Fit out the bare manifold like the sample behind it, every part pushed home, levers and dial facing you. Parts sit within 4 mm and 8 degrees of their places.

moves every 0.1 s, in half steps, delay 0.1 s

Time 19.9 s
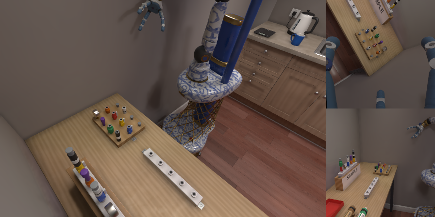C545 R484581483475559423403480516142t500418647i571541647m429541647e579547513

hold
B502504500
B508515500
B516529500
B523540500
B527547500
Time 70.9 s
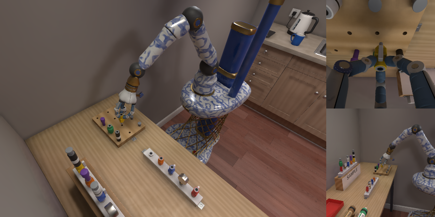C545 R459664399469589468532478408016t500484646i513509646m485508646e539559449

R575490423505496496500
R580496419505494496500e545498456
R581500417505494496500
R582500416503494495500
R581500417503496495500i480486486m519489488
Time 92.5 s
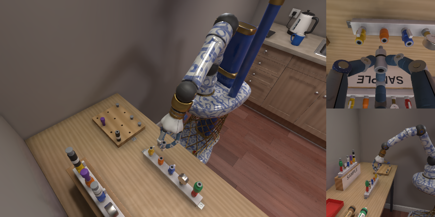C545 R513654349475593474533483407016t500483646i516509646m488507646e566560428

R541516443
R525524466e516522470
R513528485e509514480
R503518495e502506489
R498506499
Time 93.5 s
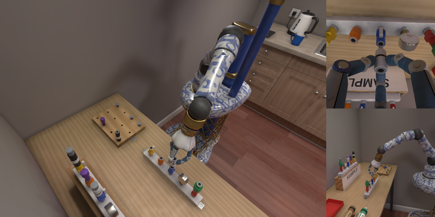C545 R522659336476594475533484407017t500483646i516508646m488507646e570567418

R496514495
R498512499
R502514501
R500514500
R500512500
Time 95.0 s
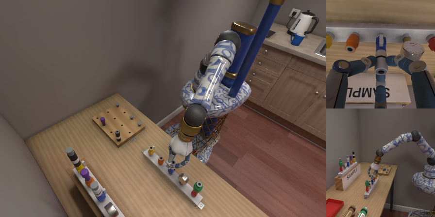C545 R522666335479595477533485407016t500484645i514510645m487508646e568570415

hold
hold
R498512499
R498502499
R498498499
R500494500
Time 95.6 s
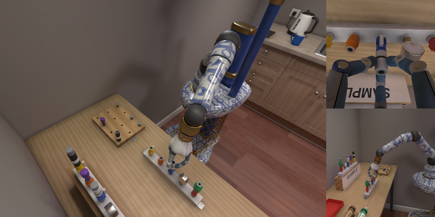C545 R522666336479595478533485407016t500484645i514510645m487508646e567570415

hold
hold
R500498500500500500500t500512495i484490492m515491491
R500494500t500504498i494497497m505497497
R500474500t500499500i500501500m499500500
R496452502i501501500m499501500
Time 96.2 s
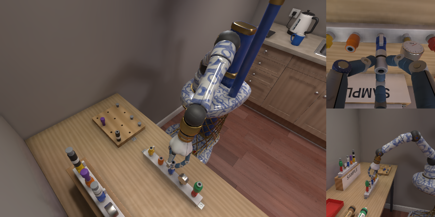C545 R522666335480595478533486407018t500483646i516510646m486508646e567570416

R480434515t500499500i501501500m498501500
R460436531t500498499i501500499m497502500
R438462545t500492500i507503500m491505500
R423490556499500502500t500490500i509504500m489506500
R413508564t500491501
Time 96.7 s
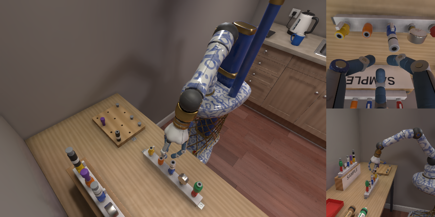C545 R514653341479595478533485407024t500479645i518512646m483509646e564565422

R408510568498502503500
R408514568498502503500m498502501
R409514566498502503500e465498520
R408514568498502503500e463500518
R408512568497502505500e458502522
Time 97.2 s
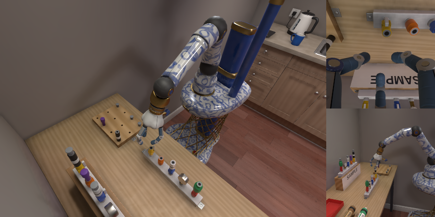C545 R488656360477594476532484407043t500471646i525515646m474515647e552562430

R409512569497500505500e454504524
R409512566495500504500e453506523
R408514568495502504500e448510523
R408514568
R408514568498502503500
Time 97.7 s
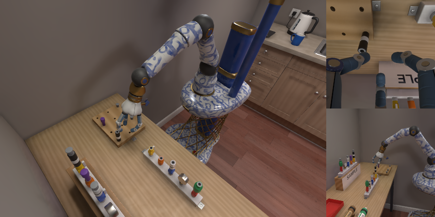C545 R463659378474593472532481407043t500471646i526515646m474515647e539565436

R409512566498502503500
R409512569498502503500
R410514567498500503500
R418518560
R432524550
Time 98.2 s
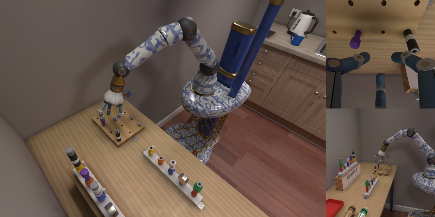C545 R442663394472592471532480407043t500471646i526515646m474515647e527570442

R457530531
R478530514
R492518504
R499506502
hold
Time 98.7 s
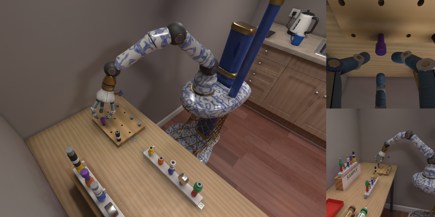C545 R431669401472591471532480407043t500471646i526515646m474515647e518576445

hold
hold
hold
R501512498t500504500i497498500m505497499
R500524500
R498530499t500504500i497498500
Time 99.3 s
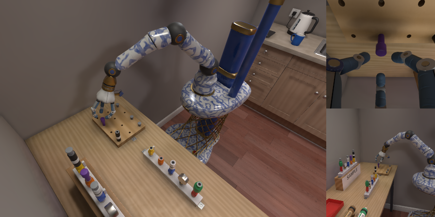C545 R432671401472591471532480407040t500472646i525515646m476514647e517577445

R500528500t500504500i497498500m504498500
R500522500t500504500i497498500m504498500
R499516502t500504500i497498500
Rt500504500i497498500m504498500
R502504501t500504500i497498500m504498500
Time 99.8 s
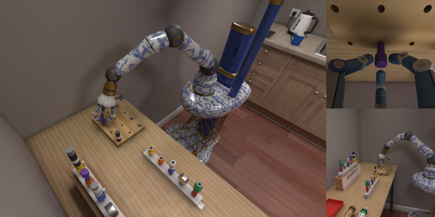C545 R431677401472591471532480407029t500478646i521512646m481511646e516579444

Rt500504500i497498500m504498500
R500500500t500504500i497498500m504497500
Rt500504500i496498500m504497500
Rt500501500i500500501m500499500
R500496500t500506497i492495496m508495495
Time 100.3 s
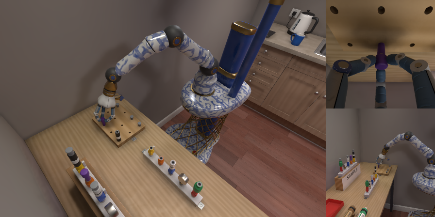C545 R431677401472591471532480407020t500483647i517510647m485509647e516579444

R500476500t500512494i484491491m516490490
R503452499t500517491i479488487m522487486
R516434491t500514493i483490490m517490490
R532426478t500511495i486492493m513492493e544460489
R556438461m513493493
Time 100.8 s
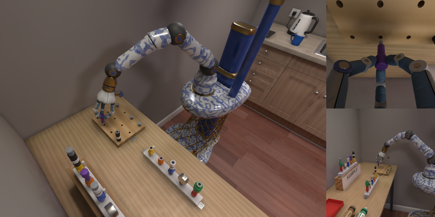C545 R433667400471591471532480407017t500484646i516509646m487508646e522573444

R575452447t500512494i485492491m514492492
R586462442501500498500t500511495i486492492m513493493
R589464440502500497500
R592472437504498498500t500512494i485492492m514492492
R592482437505498496500
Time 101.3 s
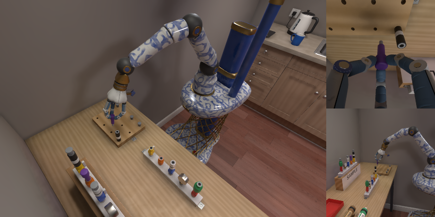C545 R454655386472592472531481407017t500484646i516509646m487508646e538563439

R592490437t500511495i486492492m512492493
R592492437503498495500
R595494436
R593492435502498497500
R593494435502498497500e547500474
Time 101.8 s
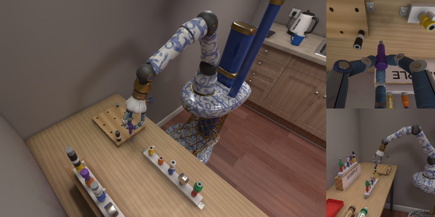C545 R478652369475593474532483407017t500484646i516509646m487508646e551560435

R593494435505498496500
R595494436
R591494438
R581504446501500498500
R565516455
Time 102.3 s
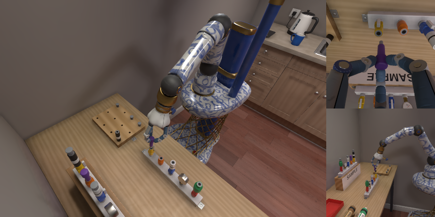C545 R503651352476594476533485407017t500484646i516509646m487508646e562561428

R541526472
R519528486498498499500
R505520496
hold
hold
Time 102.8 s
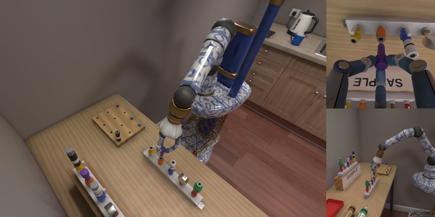C545 R510657347477594476533485407017t500484646i516509646m487508646e563563425

hold
R497502501501500498500
R496506499
R496512499501500498500t500511494m512494493
R498516499
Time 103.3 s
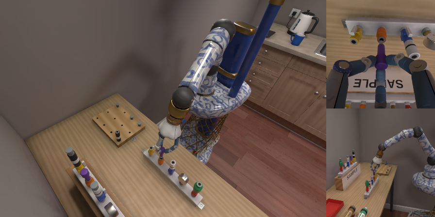C545 R510658347478595477533485407017t500484646i516509646m487508646e563563425

R500518500
R502516501
R502510501
R500506500t500511495i485491492m514492493
Rt500513494i483489491m516491492
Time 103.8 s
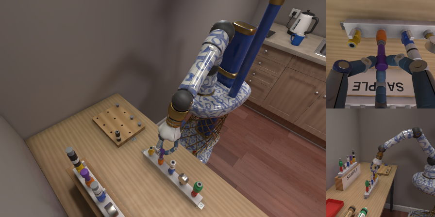C545 R510661347478595477533485407017t500484645i516510646m487508645e562564423

Rt500514493i481488489m518490490
R499506502t500515492i481487488m519489489
R499514502
R500522500
R500528500
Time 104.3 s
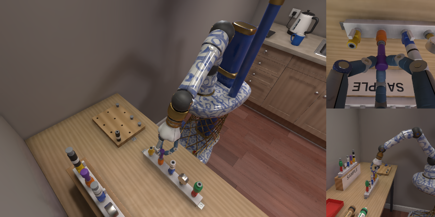C545 R510662347478595476533485407016t500485645i516509645m487508645e562565423

R501526503
R499528502
R498528499t500514493i481488489m520488488
R498526499
hold
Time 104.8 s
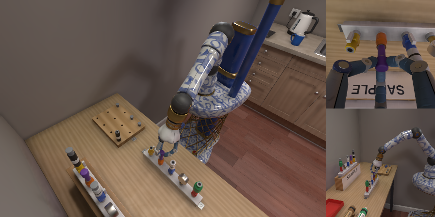C545 R510664347478595476533484407016t500486644i515511645m486508646e561565422

hold
R498512499
R498504499
R498498499
R498496499
R498496499
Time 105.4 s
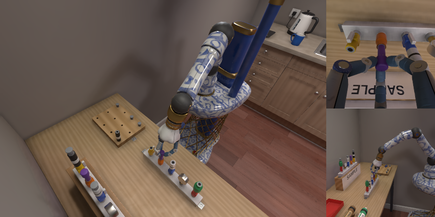C545 R510664347478595477533485407016t500485645i515510645m487508646e561565422

R499496502t500510495i487492493m513493492
Rt500512495i485491492m515491491
Rt500513493i483489490m517490489
Rt500511495i486491493m514492492
R500498500t500504498i495497498m505497498
R500496500t500499500i500501500m500501500
R499476502t500499500i501501500m499501500
R493454503t500498500i501501500m498501500
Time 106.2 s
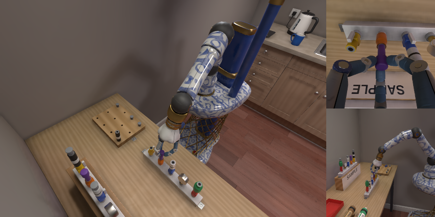C545 R510663347478595477533485407019t500483646i517511646m485508647e562564423

R478440514t500498500i502501500m498501500
R456444526t500493500i505503500m493504500
R432468539496502502500t500489500i509504500m490506500
R418498548495502504500t500490501i507503501e474494516
R411516553494502505500
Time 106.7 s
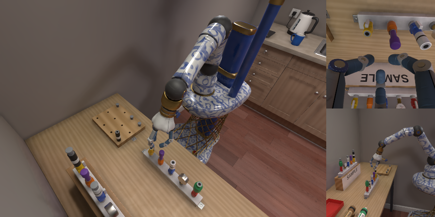C545 R499652353477594475533484407035t500475646i523514646m478512646e558561429

R407522555493502507500
R406524557492502509500t500499500i501500500
R406524557492502509500
R407522555494502508500
R407524555495502507500
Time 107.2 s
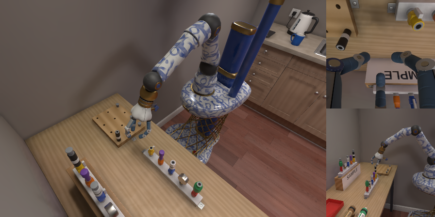C545 R477657366472591470533480408043t500471646i526515647m475515647e548562433

R416526549495502504500
R429528541
R455532527499500502500
R479530513499500502500
R495518504
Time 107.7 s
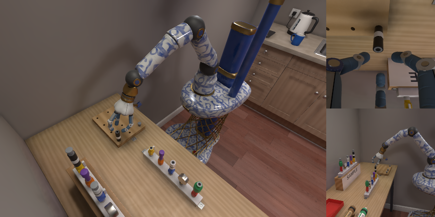C545 R456665378469589468533478408043t500470646i526515647m475515647e534567437

hold
hold
hold
hold
R500514500t500502500i498498500m502499500
R500530500t500504500i496497500m504498500
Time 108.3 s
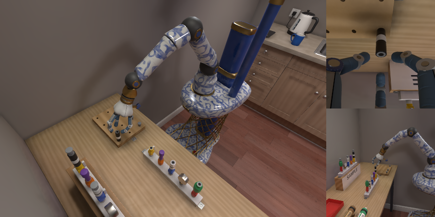C545 R456666378468589467532478408043t500470646i526515647m475515647e534567437

R500536500t500504500
R500534500t500504500i496498500m504498500
R502528501t500504500i495498500m504497500
R500518500t500504500i496498500m504497500
R500510500t500504500i496498500m504497500
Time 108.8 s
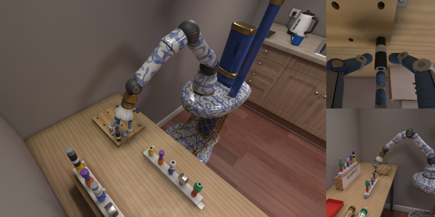C545 R456675378468589467532478408030t500476646i520512647m480512647e530570436

Rt500504500i496497500m504498500
Rt500504500i496497500m504498500
Rt500504500i496497500m505498500
Rt500502500i499500500m501500500
Rt500506497i491495495m508495495
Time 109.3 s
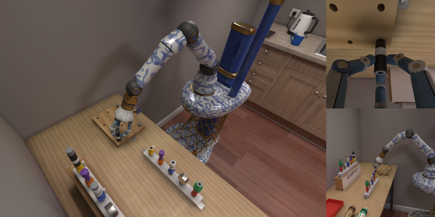C545 R456676378468589467532478408021t500481647i516509647m484509647e530571435

R500496500t500512494i483491490m516491490
R500476500t500516491i478487485m522487486
R503450499i479488487m521489488
R517432492m520489488
R537426484e556466500
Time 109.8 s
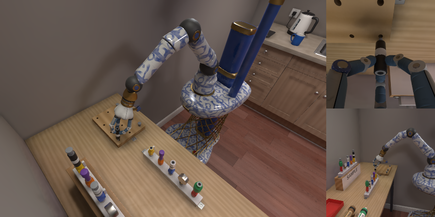C545 R457667377468589467532478408017t500483645i515509646m486508646e534567437

R565436469503500499500e566468492
R586446459504498498500e568470493
R593454457506498495500
R595456456507498493500
R594456455506498495500
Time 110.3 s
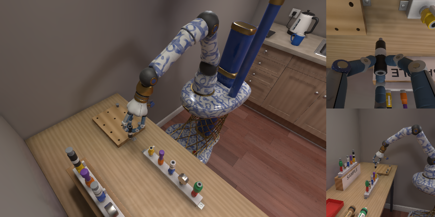C545 R476654369471591470533480408017t500483645i515509646m486508646e548560436

R591460456505498496500
R582482462505498496500
R567506469
R542524481
R521528490
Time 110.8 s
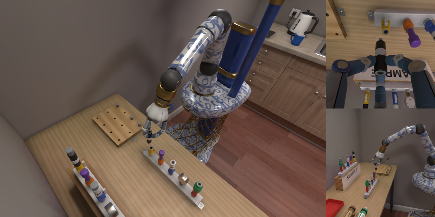C545 R498650359473592473534483407017t500483645i515509646m486508646e560558434

R507520497
Ri480487487
R500500500
hold
hold
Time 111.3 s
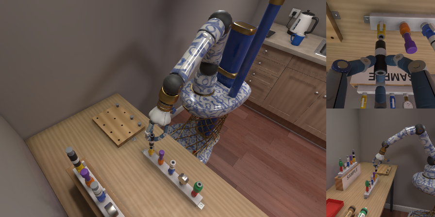C545 R498653358474593473534483407017t500483646i515508646m486508645e560558433

hold
R498502499499500497500
R497506498
R497512498
R498516499
R500518500m519490489
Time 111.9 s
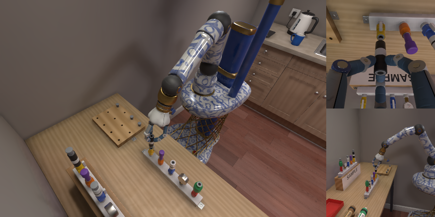C545 R498654358475593473533482407017t500483646i515508646m486508645e559559432

R500516500
R500510500
hold
hold
R499514502
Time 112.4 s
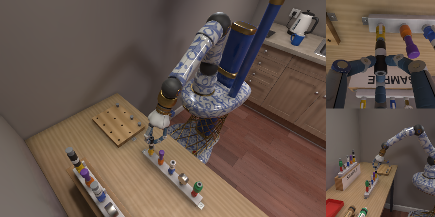C545 R498657358475593473533482408017t500483645i515509646m486508645e558560431

R501522503
R502528501
R500526500i481486488
R500528500
R500530500i481487489m520489488
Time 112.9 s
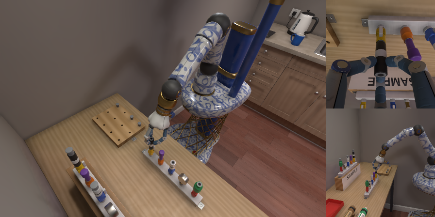C545 R498659358474592472533481408016t500484644i513510645m485508646e558560430

hold
hold
hold
hold
R499510497
R499502497
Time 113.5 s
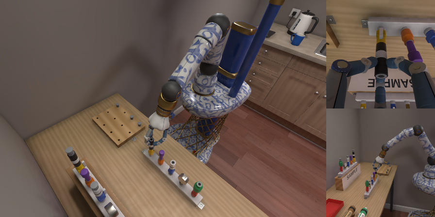C545 R498661358474593472533482408016t500485643i511512645m484508646e558560430

R499498497
R498496499
R498496499
R500496500
hold
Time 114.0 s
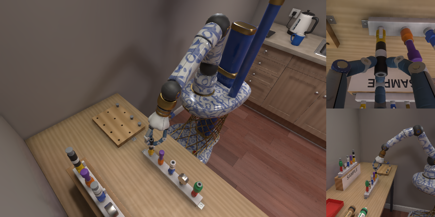C545 R498660358475593473533482407017t500484644i512511646m485508646e558560430

hold
R500498500t500511495i486489491m516492491
R500496500t500504499i495496498m506497498
R500478500t500499500i501500500m499500500
R498458503t500499500i501501500m499501500
R493440522t500499499i501501499m498501499
R483440542t500498499i501501499
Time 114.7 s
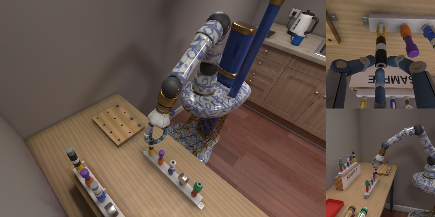C545 R498653359475593473533482408020t500482645i514512646m483508646e559558434

R475464561t500494500i506503500m494504500
R470496572t500491501i509503500m492505500
R470528576499502502500t500492502i509502501
R469552578
R469564578499502502500t500497501m498502501e483500510
